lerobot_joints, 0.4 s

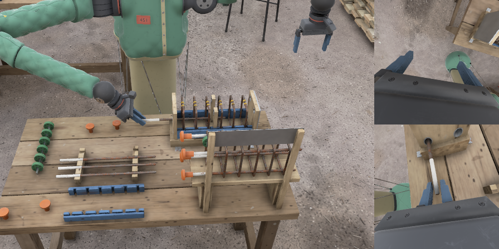R joints 102 53 -121 126 -77 29 -28, 608 -81 55, 4 67 -74, 100 -6 0, 19. L joints 12 105 0 114 108 -95 23, 555 605 330, 0 0 -100, 0 -100 0, 110. Torso joints 611. Base. Camera 1837 -68 1154, -73 10 -68, 13 99 2
{"right_j1.pos": 102.4, "right_j2.pos": 52.7, "right_j3.pos": -120.8, "right_j4.pos": 126.0, "right_j5.pos": -76.8, "right_j6.pos": 28.9, "right_j7.pos": -28.1, "right_grip.pos": 17, "left_j1.pos": 12.3, "left_j2.pos": 104.9, "left_j3.pos": -0.1, "left_j4.pos": 113.8, "left_j5.pos": 108.4, "left_j6.pos": -95.0, "left_j7.pos": 22.9, "left_grip.pos": 100, "t1.pos": 611.4, "forward.pos": 0.0, "left.pos": 0.0, "turn_left.pos": 0.0}

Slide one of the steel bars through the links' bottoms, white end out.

{"right_j1.pos": 102.3, "right_j2.pos": 53.1, "right_j3.pos": -120.7, "right_j4.pos": 126.1, "right_j5.pos": -76.5, "right_j6.pos": 29.3, "right_j7.pos": -28.6, "right_grip.pos": 0, "left_j1.pos": 12.3, "left_j2.pos": 105.0, "left_j3.pos": -0.1, "left_j4.pos": 113.8, "left_j5.pos": 108.4, "left_j6.pos": -95.0, "left_j7.pos": 23.0, "left_grip.pos": 100, "t1.pos": 611.3, "forward.pos": 0.0, "left.pos": 0.1, "turn_left.pos": 0.0}
